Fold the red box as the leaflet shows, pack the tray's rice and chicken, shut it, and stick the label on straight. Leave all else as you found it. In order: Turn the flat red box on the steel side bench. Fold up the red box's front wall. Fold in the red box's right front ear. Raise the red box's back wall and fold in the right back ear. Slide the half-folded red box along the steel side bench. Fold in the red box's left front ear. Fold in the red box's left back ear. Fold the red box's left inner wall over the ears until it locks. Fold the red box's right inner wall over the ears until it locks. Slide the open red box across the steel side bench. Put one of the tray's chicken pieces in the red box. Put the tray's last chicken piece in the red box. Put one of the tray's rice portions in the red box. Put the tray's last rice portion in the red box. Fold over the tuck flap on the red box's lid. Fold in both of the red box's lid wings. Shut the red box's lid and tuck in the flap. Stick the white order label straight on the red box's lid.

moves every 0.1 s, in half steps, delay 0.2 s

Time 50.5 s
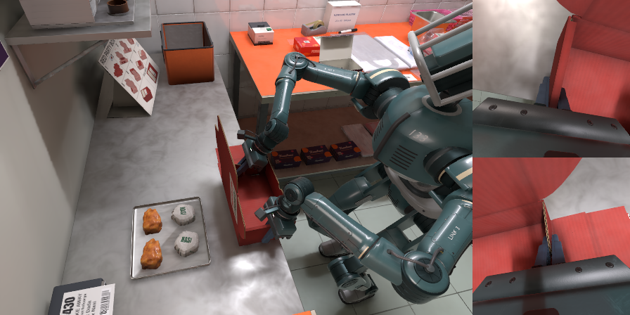C546 R508686417443582489480499598010e561623492 L529690357467594492479501598009e599640307

R508484463496484504519
R504484447495472511500
R499488440493464513500
R490496445495466509500
R481500458496472504500
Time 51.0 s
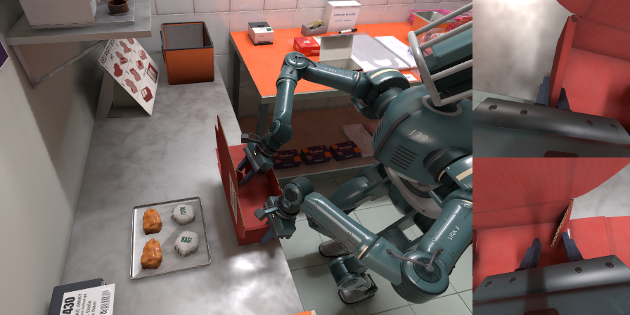C546 R510683409443580480467500595042e560622489 L529690357468594492479501598009e599640307

R485502478
R493502495500494500500
hold
hold
R496504500
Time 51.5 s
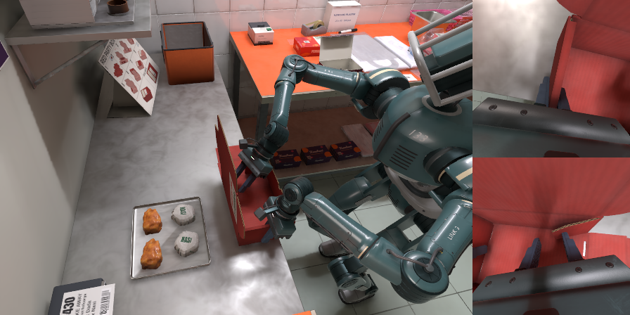C546 R508682400445576467449500586042e559623487 L529690357468594492479501598009e599640307

hold
R501500506500502500500
R508490519500504498500
R516476536500508498497
R526462549500510500500e520468548
R535452562500512500500
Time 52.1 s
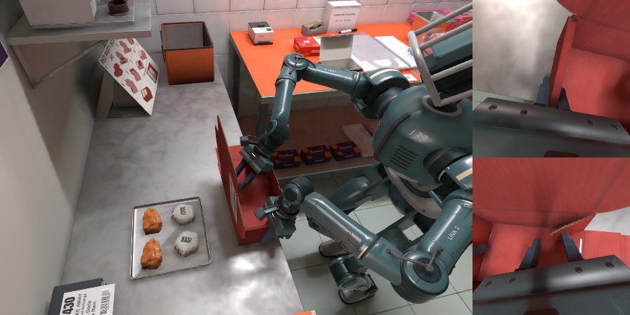C546 R509680403444576468451501587042e560622489 L529690357468594492479501598009e599640307

R544444571502514500489
R552452581500514500476
R553476591500510502500
R549502597498508502479
R547520595498506504500e563522589
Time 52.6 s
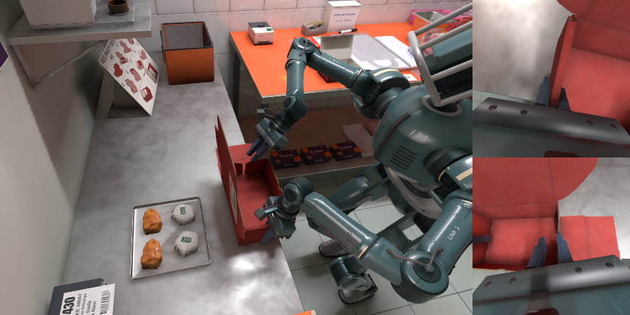C546 R521667421440575474461501592017e568615506 L529690357468594492479501598009e599640307

R537526580498504504500e559524572
R526520555e546520551
R514514533500502500500
R504508514
hold
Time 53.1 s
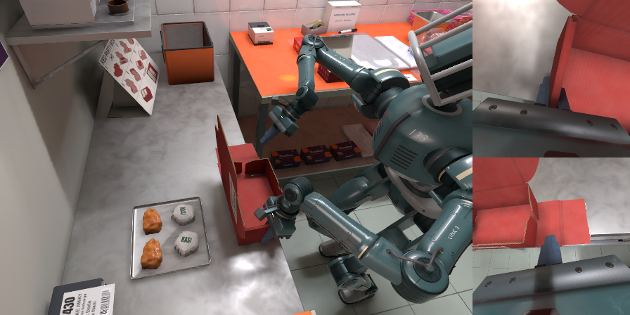C546 R532670442436573475465501593000e583620527 L529690357468594492479501598009e599640307

hold
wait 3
R494502501
R494504501
hold
hold
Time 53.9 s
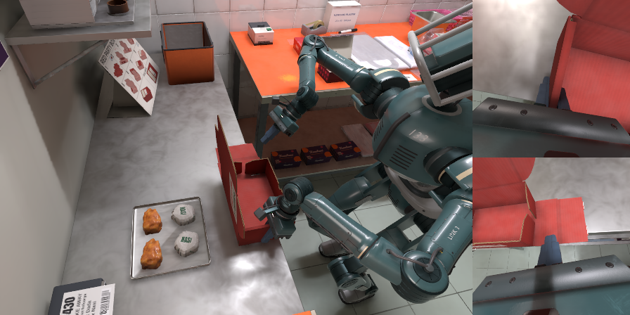C546 R532671443436573476465500594000e584621528 L529690357468594492479501598009e599640307

hold
R501514508500498500500
R504530520500494500500
R508552537500490498500
R512572551500488498500
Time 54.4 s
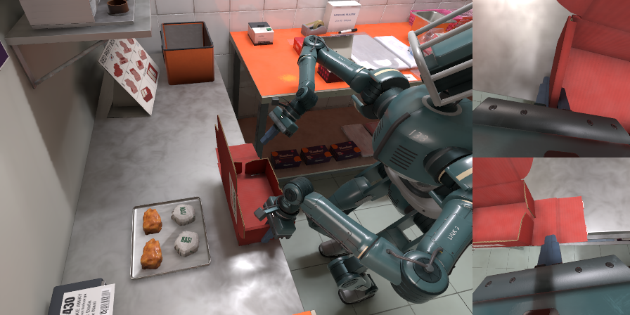C546 R532673444436573475464500593000e585622529 L529690357468594492479501598009e599640307

R512586555498486500500
R509592547498486500500
R493594529498490502500
R475586509
R457552493498500502500
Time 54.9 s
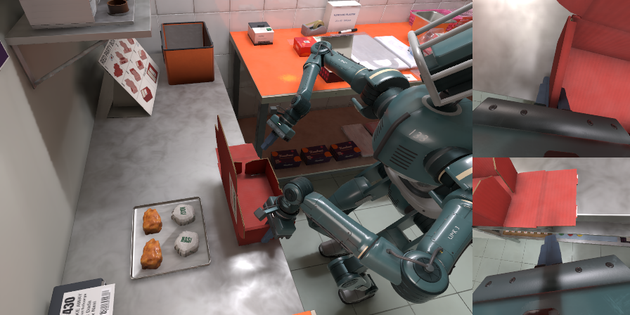C546 R535691456439573468454501589000e598632539 L529690357468594492479501598009e599640307

R446508488496502504500
R461468490497502506500
R481444494497504506514
R492438497497506506500
R494444499498506504525 L502522500491500495500
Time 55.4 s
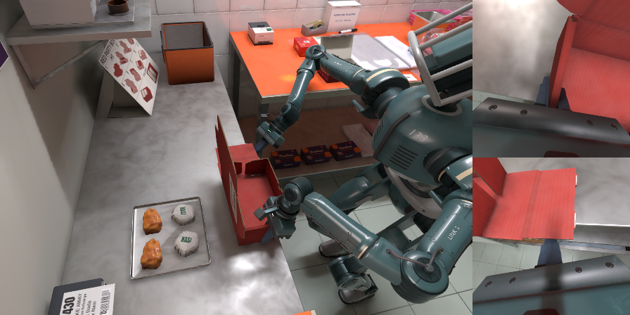C546 R526698455436569466453501589000e593634536 L529690357468594492479501598009e599640307

R493450495498506502500
R495452489498504502521
R496454484502504500500
R498458480504502496518e483476490
R499462476503502494500
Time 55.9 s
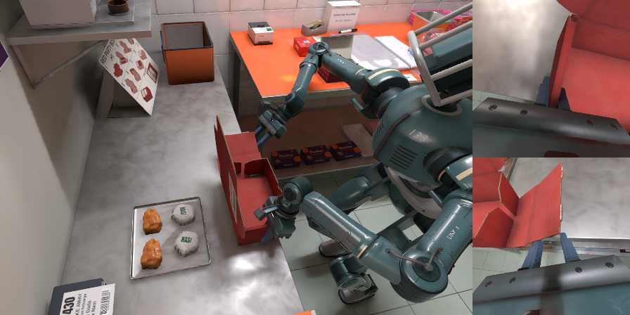C546 R525683455432566468458501591039e595632537 L528690357468594491479502598009e599640307

R501466472501502494518 L502520498
R500470468501500494500
R502476466503500494519
R502480464503500494500
R502486464503500494515
